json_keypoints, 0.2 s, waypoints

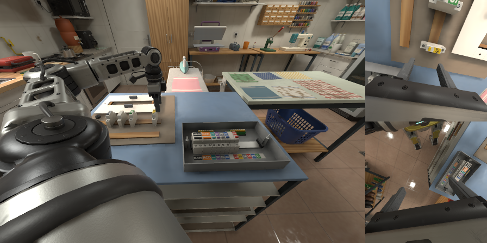R 279 -42 443, 0 0 -100, 0 100 0, 110. L 344 510 122, 1 0 -100, 63 78 0, 57. Base. Head 48 39. Camera 97 64 426, 52 58 -63, 74 -67 0
{"right": {"points": [279.1, -42.0, 562.8, 279.0, -106.8, 442.7, 278.9, 23.2, 442.9]}, "left": {"points": [343.6, 510.1, 242.1, 368.6, 540.2, 122.2, 319.9, 480.0, 122.0]}, "base": [0.0, 0.0, 0.000], "head": [0.839, 0.681]}

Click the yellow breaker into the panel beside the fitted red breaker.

{"right": {"points": [278.9, -41.9, 562.9, 278.9, -106.8, 442.8, 278.8, 23.2, 443.0]}, "left": {"points": [333.1, 533.9, 232.3, 358.1, 564.6, 112.5, 309.1, 504.0, 112.1]}, "base": [-0.1, 0.1, 0.000], "head": [0.839, 0.680]}
